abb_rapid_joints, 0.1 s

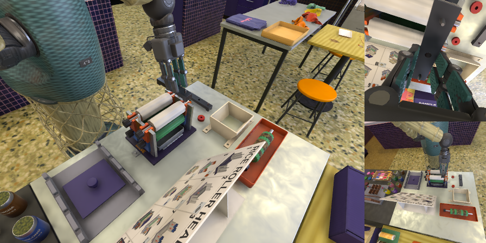R joints 142 20 52 116 -69 -60 91, 657 9 1081, 31 -6 -95, 22 98 1, 29. Torso joints 582. Base. Camera 914 -418 1432, -32 60 -73, 86 51 5
MoveAbsJ [141.6,19.6,52.2,115.6,-68.7,-59.8,91.0], vmax, fine, tool0;
g_MoveTo 29.5;
Set_torso [582.1];
Set_base [0.0,0.0,0.0];

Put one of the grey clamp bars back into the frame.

MoveAbsJ [143.9,25.2,50.2,119.4,-69.7,-60.8,88.9], vmax, fine, tool0;
g_MoveTo 0.0;
